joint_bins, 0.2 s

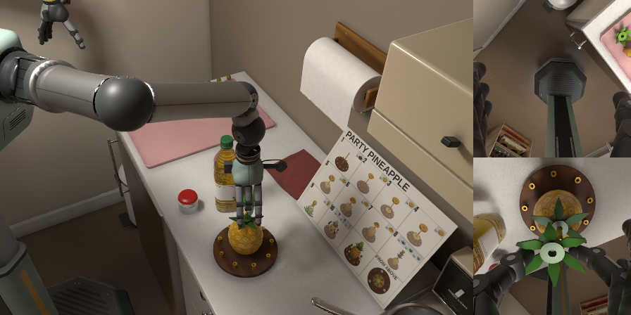R joints 53 125 -80 100 -65 16 -132, 156 -702 221, 1 1 -100, -92 -40 -1, 35, tips 0 -28 144, 23 78 145, 0 25 146, -23 78 145. L joints 123 19 -124 92 -66 30 -110, 570 124 309, 0 0 -100, 0 -100 0, 126, tips 0 76 145, 23 -74 147, 0 -74 147, -23 -74 147. Torso joints 921. Base. Camera -616 -944 1113, 69 24 -68, 33 -94 0

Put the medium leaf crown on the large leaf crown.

129 129 123 126 132 129 125 42 128 128 128 128 128 128 128 128 128 128 128 128 128 128 128 128 128 128 128 255 128 128 128 128 128 128 128 128 128 128 128 128 128 128 128 128
